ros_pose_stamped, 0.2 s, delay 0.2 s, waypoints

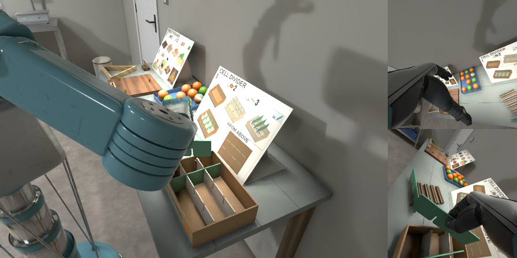R 398 -320 146, 6 3 -100, 87 50 7, 0, tips 15 39 124, 21 52 126, 4 54 125. L 473 -14 593, 0 0 -100, -100 0 0, 96, tips 15 12 123, 21 -106 124, 4 -106 125. Base. Camera -80 -711 623, 67 48 -56, 58 -81 0
right_pose: {position: {x: 0.3980, y: -0.3197, z: 0.1459}, orientation: {x: 0.501, y: 0.865, z: 0.029, w: 0.018}}
right_gripper: {position: 0.0000}
right_thumb: {thumb_x: 0.0149, thumb_y: 0.0390, thumb_z: 0.1238}
right_index: {index_x: 0.0209, index_y: 0.0522, index_z: 0.1259}
right_middle: {middle_x: 0.0039, middle_y: 0.0538, middle_z: 0.1249}
left_pose: {position: {x: 0.4726, y: -0.0142, z: 0.5933}, orientation: {x: 0.707, y: -0.707, z: 0.000, w: 0.001}}
left_gripper: {position: 0.0960}
left_thumb: {thumb_x: 0.0152, thumb_y: 0.0120, thumb_z: 0.1231}
left_index: {index_x: 0.0212, index_y: -0.1057, index_z: 0.1242}
left_middle: {middle_x: 0.0041, middle_y: -0.1062, middle_z: 0.1253}
base: {forward: 0.0000, left: 0.0000, turn_left: 0.000}

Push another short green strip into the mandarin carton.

right_pose: {position: {x: 0.3871, y: -0.3503, z: 0.1456}, orientation: {x: 0.429, y: 0.902, z: 0.030, w: 0.015}}
right_thumb: {thumb_x: 0.0160, thumb_y: 0.0476, thumb_z: 0.1210}
right_index: {index_x: 0.0206, index_y: 0.0463, index_z: 0.1234}
right_middle: {middle_x: 0.0040, middle_y: 0.0519, middle_z: 0.1241}
left_pose: {position: {x: 0.4727, y: -0.0141, z: 0.5933}, orientation: {x: 0.707, y: -0.707, z: 0.000, w: 0.000}}
base: {forward: 0.0003, left: 0.0006, turn_left: 0.000}
